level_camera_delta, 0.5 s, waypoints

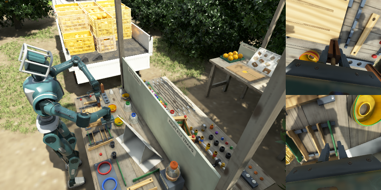R -306 1223 1113, -1 100 0, 91 1 41, 26. L -465 1192 1463, 0 100 0, -41 0 91, 30. Base. Camera 1297, 0 61 79, 100 0 0

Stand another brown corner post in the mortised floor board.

R500527498500500499500 L500504500500500500470 B500500500
